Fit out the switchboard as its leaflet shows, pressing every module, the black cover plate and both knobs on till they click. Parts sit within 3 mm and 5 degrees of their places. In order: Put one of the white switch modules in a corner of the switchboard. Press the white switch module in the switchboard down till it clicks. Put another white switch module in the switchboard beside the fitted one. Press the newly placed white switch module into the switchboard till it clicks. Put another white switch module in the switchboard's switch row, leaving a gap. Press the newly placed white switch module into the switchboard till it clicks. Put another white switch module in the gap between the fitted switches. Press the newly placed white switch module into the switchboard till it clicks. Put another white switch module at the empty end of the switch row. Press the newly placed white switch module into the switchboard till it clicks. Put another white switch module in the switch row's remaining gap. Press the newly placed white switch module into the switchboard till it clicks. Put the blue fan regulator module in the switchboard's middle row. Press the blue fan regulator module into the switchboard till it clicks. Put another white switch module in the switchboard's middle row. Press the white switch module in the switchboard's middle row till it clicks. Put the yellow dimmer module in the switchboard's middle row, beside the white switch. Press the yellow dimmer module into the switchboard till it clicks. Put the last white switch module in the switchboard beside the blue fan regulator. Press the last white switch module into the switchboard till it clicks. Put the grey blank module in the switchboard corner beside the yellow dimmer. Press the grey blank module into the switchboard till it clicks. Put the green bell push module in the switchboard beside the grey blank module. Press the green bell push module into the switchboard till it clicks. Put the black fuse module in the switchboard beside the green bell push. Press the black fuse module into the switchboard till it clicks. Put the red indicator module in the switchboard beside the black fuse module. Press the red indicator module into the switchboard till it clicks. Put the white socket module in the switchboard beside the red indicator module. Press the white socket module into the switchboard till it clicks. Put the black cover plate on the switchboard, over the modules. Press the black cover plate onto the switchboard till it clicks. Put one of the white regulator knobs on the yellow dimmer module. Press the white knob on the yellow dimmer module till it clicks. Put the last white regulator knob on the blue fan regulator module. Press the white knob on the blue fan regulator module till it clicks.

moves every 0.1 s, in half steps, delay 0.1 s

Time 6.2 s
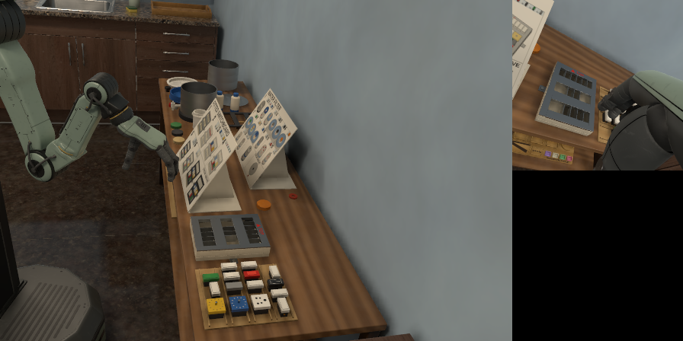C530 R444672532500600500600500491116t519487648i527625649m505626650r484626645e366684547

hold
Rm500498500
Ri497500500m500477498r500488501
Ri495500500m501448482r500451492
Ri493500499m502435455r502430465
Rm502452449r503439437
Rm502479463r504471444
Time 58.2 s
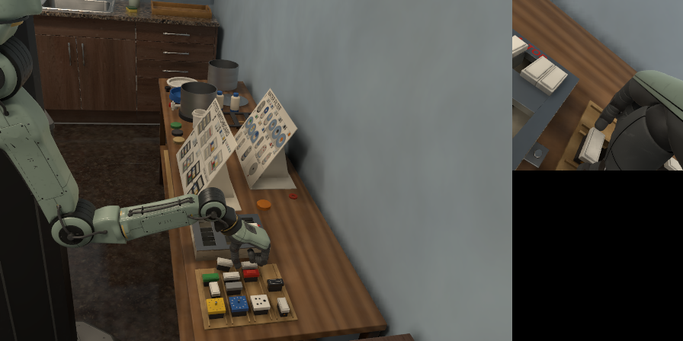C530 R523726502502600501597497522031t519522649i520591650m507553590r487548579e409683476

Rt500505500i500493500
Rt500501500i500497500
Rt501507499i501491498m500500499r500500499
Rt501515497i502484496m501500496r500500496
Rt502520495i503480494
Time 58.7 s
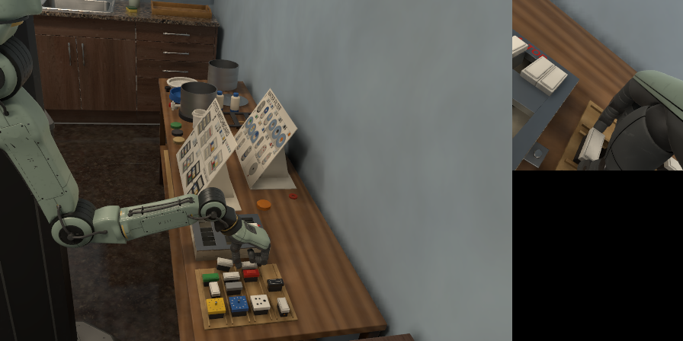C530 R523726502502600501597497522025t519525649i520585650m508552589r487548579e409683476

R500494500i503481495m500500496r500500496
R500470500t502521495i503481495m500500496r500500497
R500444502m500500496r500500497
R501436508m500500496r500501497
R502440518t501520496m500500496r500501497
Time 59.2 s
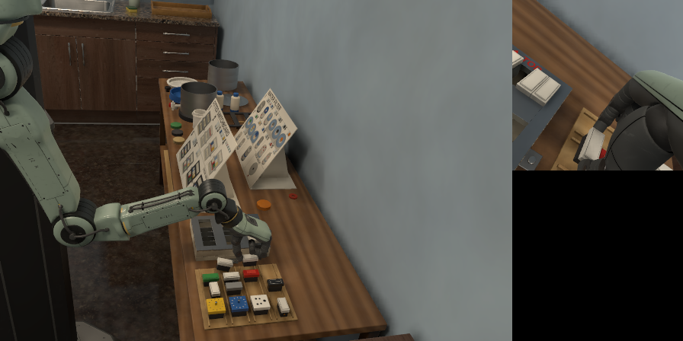C530 R523718502503600501597497522024t519526649i520584650m508553582r487548573e410683476

R503452541
R503464565m500500497r500501497
R503478583
R505490596t502521495m500501497r500501498
R505502600500500500500
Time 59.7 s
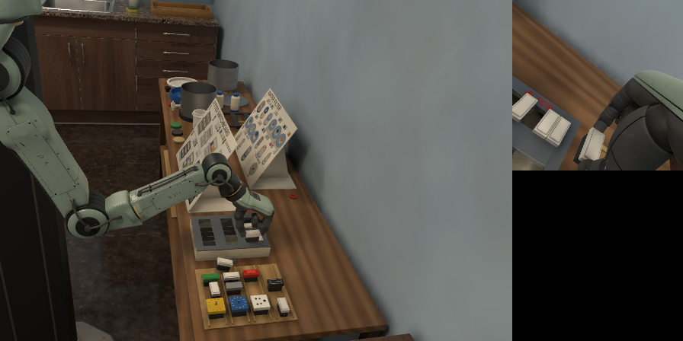C530 R523708515502600501597497522024t519526649i520584650m508553578r487550569e416681482

R506508594r500502499
R503518571
R502522547
R499522522
R499514506
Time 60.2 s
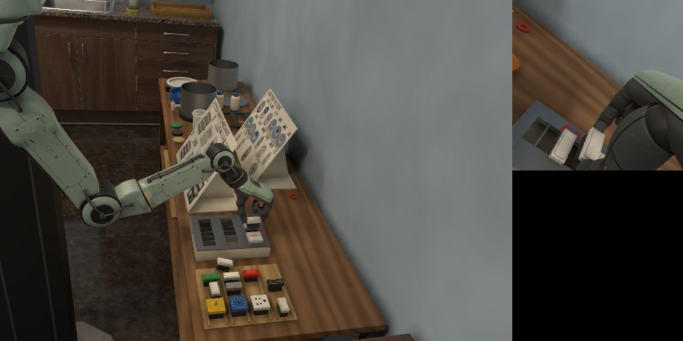C530 R525712538502600500598498522024t519526649i520584650m508554576r487552568e420678491

R500508500
hold
Rt503520496
hold
R500500500
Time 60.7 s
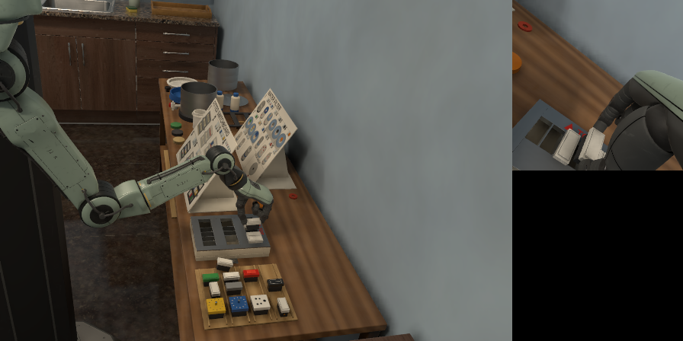C530 R525713538502600501598498522024t519526649i520584650m508554576r487552568e419678491

R500506498500502500500
R500514498500504500500
R500522498
R498526500
R498528500
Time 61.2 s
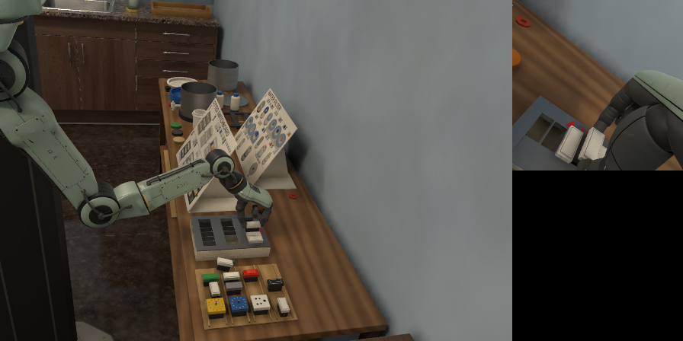C530 R525717538502600501598498520024t520526649i520584650m508554576r487552568e419678491

R500524500
R500518500
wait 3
R498502500t501510498i501491498
R500500500t500499500i500499500
R500498500i500501500
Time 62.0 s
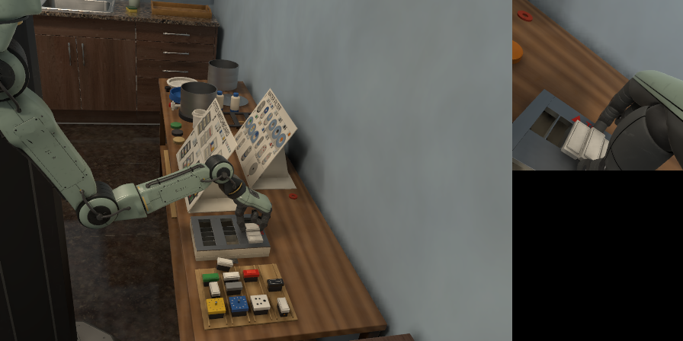C530 R525721538502600501598497520024t520526649i520584650m508554576r487552568e418678490

Rt500499500
R498496498
R500492498t500499500i500501500
R500480500t500495500i500504500m500500501r500500501
R496468499t500494500i500506500m500499506r500498505
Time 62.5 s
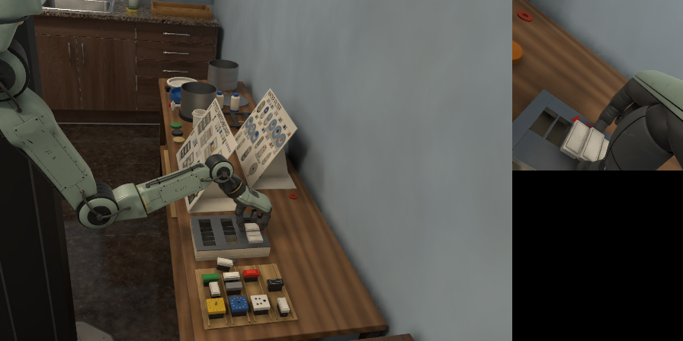C530 R525720538502600501598498520028t520523649i520586650m508554576r487552568e418678490

R469474492498502502500t500497500m500498509r500499506
R448488485497502506500i499502500m500498509r500499506
R455502486t500501500m500500507r500499506
R477510491m500501505r500498505
R492518497r500498504
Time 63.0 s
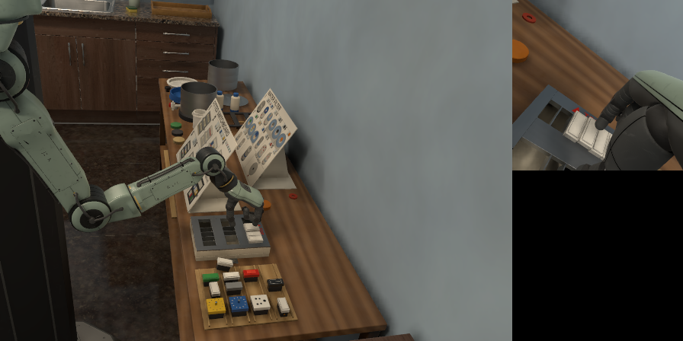C530 R517715535501600500598499520034t520519649i520592650m508551586r487550575e413681488

R498522500
R498524500
R498528498m500500501r500500501
R496528497i501501501
hold
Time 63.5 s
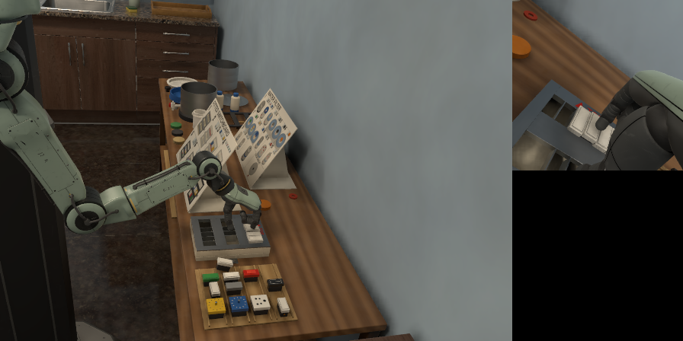C530 R516718535502600500598498519034t520520649i519592650m508552589r487548579e411681487

hold
R498496500t500502500i501499500
R497476494499498506500t500505500i500495500
R495468477t500509500i500491500
R486472454t499511500i500489500
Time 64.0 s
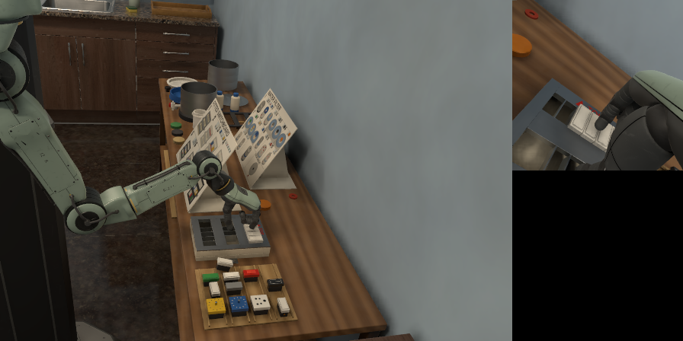C530 R515717535501600500598499520031t520521649i520590650m508552590r487549580e411682487

R478482426500498500500t500502500i500497500
R475490404t500508498i501491498m500500497r500500498
R471496397500498500500t500501500i500498500m499500500r500499500
R471498397500496500500t500503500r500500501
R471500397t500502500i500498500m500500501r500500501
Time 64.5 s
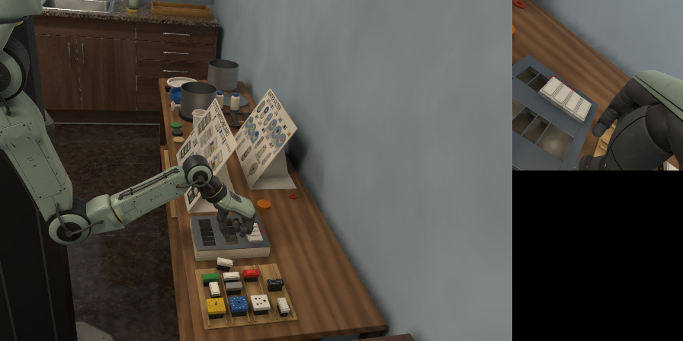C530 R510712514501600501598499522014t520532648i521578649m508552588r487548579e403685479

R471502397498498500500t501511497i502488497m500500497r500501497
R471504397498498500500t500499500i500499500m500500501r500500499
R471510399498498500500t500498501i500504501m500500501r500500501
R476520412500498500500i499507502
R481528429500498500500r500500501
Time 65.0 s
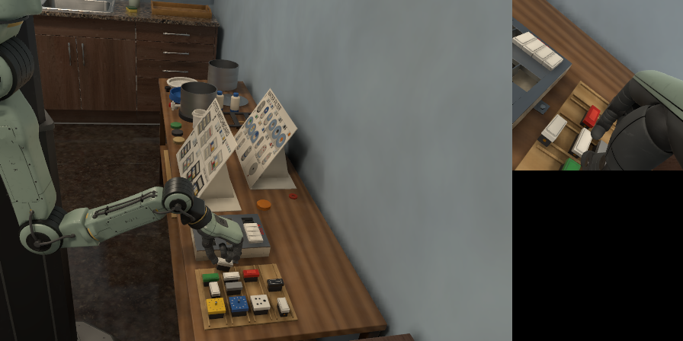C530 R501713485502600501597497524011t520534648i521576650m508552589r487548579e392687472

R489528458
R494522483
R499510496
R500504500
hold
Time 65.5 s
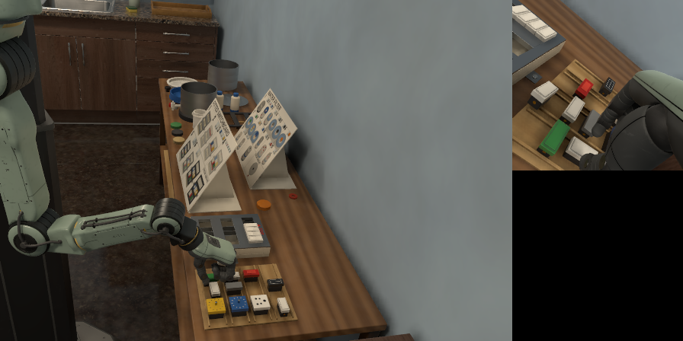C530 R499719475503600501597497525014t520533649i521579650m508552589r487548580e387688471

hold
R502512500
R502524500
R500526500
R500524500
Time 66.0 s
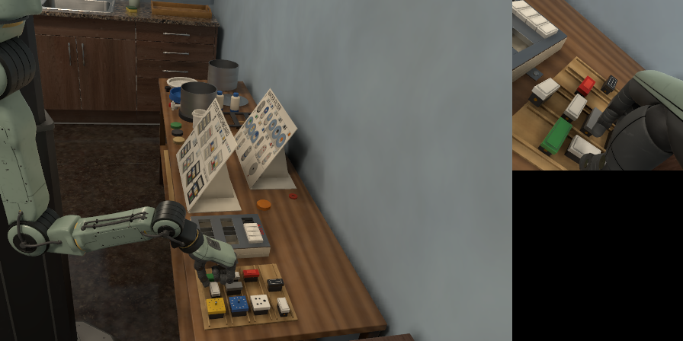C530 R499722475502600501597498525014t520533649i521579650m508552589r487548580e387688471

R500520500
R500514500
hold
hold
hold
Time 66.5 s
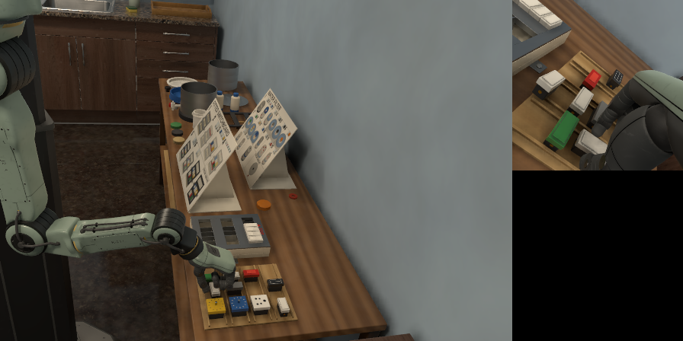C530 R499726475502600501597498525014t520533649i521579650m508552589r487548580e386688471

Rt500504500i500496500
Rt500506500i500494500
hold
Rt500505500i501494500
Rt500506498i501493498m500500499r500500499
Rt501513496i502486495m500500496r500500496
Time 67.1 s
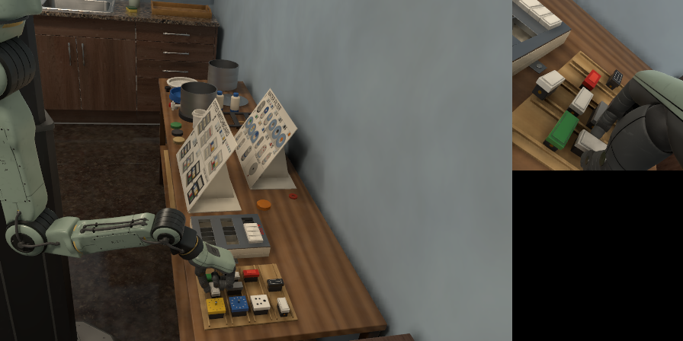C530 R499726475503600501597497525008t520537649i521575651m508552589r487548580e386688471

Rt502519494i503481493
Rt502519494m500500496r500500496
R500484500t502520494i503482494m500500496r500500497
R500452500m500500496r500500497
R501434506500492500500m500500496r500500497
